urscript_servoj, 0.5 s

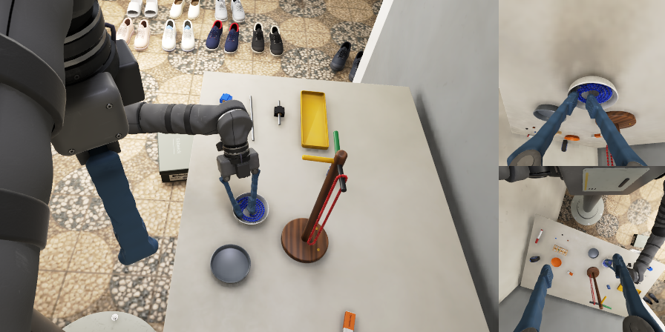R joints 147 28 -93 93 -90 140 -169, 327 -94 584, 0 0 -100, -16 99 0, 124. L joints 44 30 -40 82 -139 104 89, 582 138 27, 1 -50 -87, 100 0 1, 17. Camera 362 -320 903, 26 54 -80, 94 -34 7
servoj([2.5733, 0.4828, -1.6188, 1.6235, -1.5692, 2.4420, -2.9534]) # right
rq_move(0) # right
servoj([0.7603, 0.5242, -0.7019, 1.4355, -2.4323, 1.8101, 1.5535]) # left
rq_move(220) # left

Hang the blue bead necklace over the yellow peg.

servoj([0.7917, 0.5060, -0.7135, 1.3693, -2.4179, 1.8160, 1.5144]) # left
